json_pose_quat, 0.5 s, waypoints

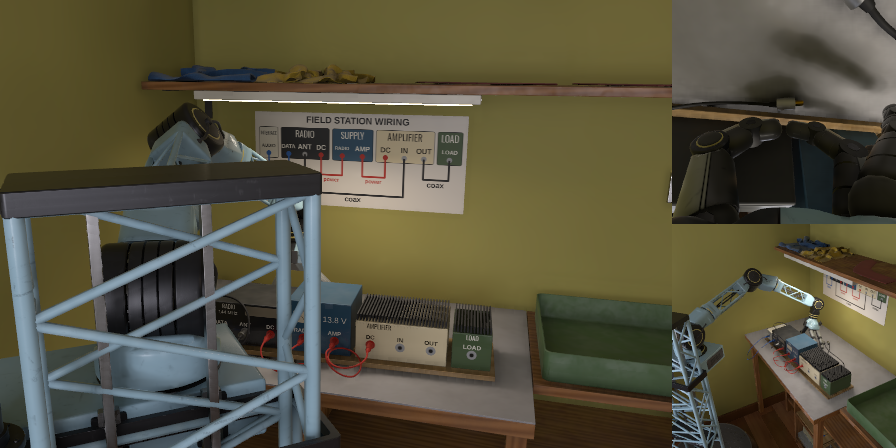R 671 -430 42, -31 15 -94, -52 -85 3, 4, tips 0 -15 158, 30 124 157, 0 12 160, -30 124 157. Base. Camera -719 98 636, 88 -40 -24, -41 -91 1
{"arm": {"position": [0.671, -0.430, 0.042], "rotation": [0.032, -0.947, 0.268, 0.175], "gripper": 0.004, "thumb": [0.000, -0.015, 0.158], "index": [0.030, 0.124, 0.157], "middle": [0.000, 0.012, 0.160], "ring": [-0.030, 0.124, 0.157]}, "base": [0.000, 0.000, 0.000]}

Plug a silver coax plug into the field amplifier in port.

{"arm": {"position": [0.664, -0.429, 0.031], "rotation": [0.011, -0.952, 0.258, 0.162], "gripper": 0.005, "middle": [0.000, 0.013, 0.160]}}
